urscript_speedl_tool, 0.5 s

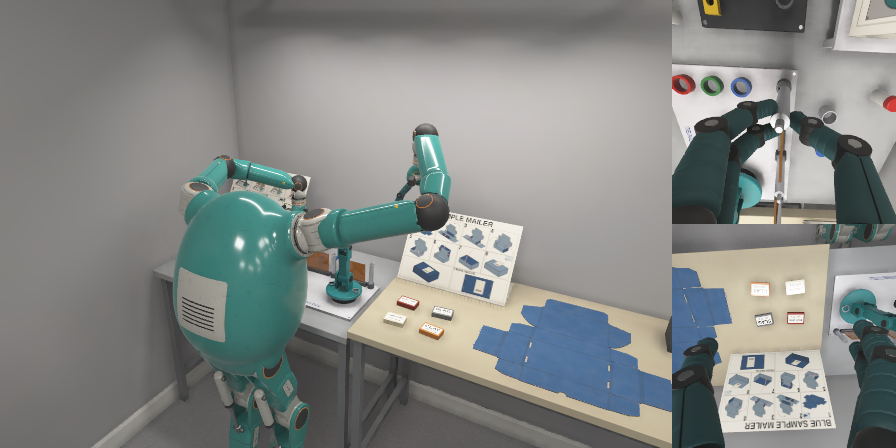R 259 538 1347, -1 100 0, -87 -1 49, 126, tips 0 -75 146, 12 74 147, -12 74 147. L -149 839 1799, -1 100 -1, 50 1 87, 6, tips 0 12 145, 12 -14 146, -12 -8 146. Base. Camera 985, 0 40 92, 100 -1 0

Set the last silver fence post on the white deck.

speedl(in_tool([0.000, 0.000, 0.000, 0.00, 0.00, 0.00]), a=5) # right
rq_move(0) # right
set_thumb([0.000, 0.000, 0.000]) # right
set_index([0.000, 0.000, 0.000]) # right
set_middle([0.000, 0.000, 0.000]) # right
speedl(in_tool([-0.004, 0.001, 0.018, 0.02, 0.01, 0.00]), a=5) # left
rq_move(255) # left
set_thumb([0.000, 0.000, 0.000]) # left
set_index([0.000, 0.000, 0.000]) # left
set_middle([0.000, 0.000, 0.000]) # left
set_base([0.000, 0.000, 0.000])
